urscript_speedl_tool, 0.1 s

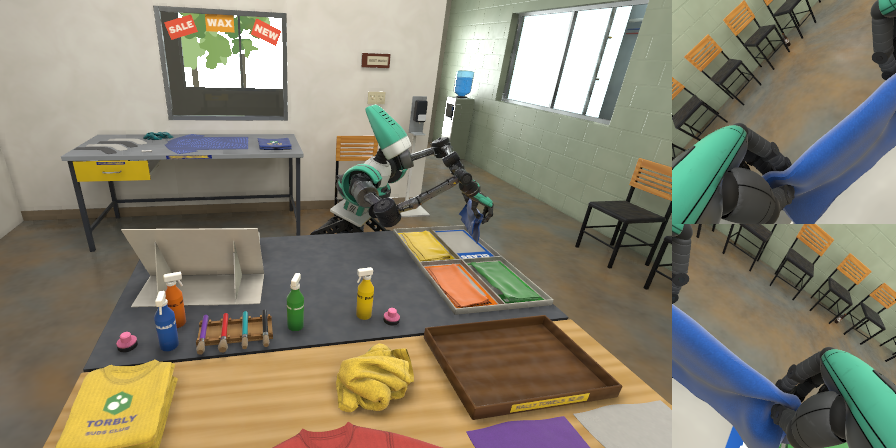R 630 637 1521, 3 100 5, 100 -3 5, 0, tips 18 47 121, 25 59 126, 4 59 125, -13 54 122, -27 55 109. L 645 638 1704, 0 100 -8, -97 2 25, 0, tips 13 -44 122, 22 -59 126, 3 -59 127, -13 -51 122, -27 -53 109. Base. Camera 806, 2 41 91, 100 -4 0

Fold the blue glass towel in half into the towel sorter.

speedl(in_tool([-0.015, -0.058, 0.012, 0.00, 0.01, -0.31]), a=5) # right
rq_move(255) # right
set_thumb([0.000, 0.000, 0.000]) # right
set_index([0.000, 0.000, 0.000]) # right
set_middle([0.000, 0.000, 0.000]) # right
set_ring([0.000, 0.000, 0.000]) # right
set_little([0.000, 0.000, 0.000]) # right
speedl(in_tool([0.041, 0.106, 0.009, 0.02, 0.01, -0.26]), a=5) # left
rq_move(255) # left
set_thumb([0.000, 0.000, 0.000]) # left
set_index([0.000, 0.000, 0.000]) # left
set_middle([0.000, 0.000, 0.000]) # left
set_ring([0.000, 0.000, 0.000]) # left
set_little([0.000, 0.000, 0.000]) # left
set_base([0.000, 0.000, 0.00])
